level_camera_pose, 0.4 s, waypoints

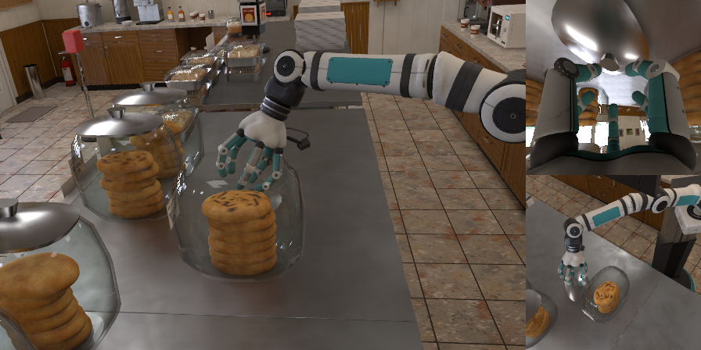R -75 449 895, -49 86 -15, -50 -42 -76, 67, tips 0 -41 147, 39 -13 147, 24 33 147, -24 34 146, -39 -13 147. Camera 537, -3 45 89, 100 7 0
R481612474451586485450458424067t500500500i500500500m500500500r500500500l500500500

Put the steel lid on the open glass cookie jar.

R481615474451586485450458424048t500511500i490504500m494492500r506492500l510504500
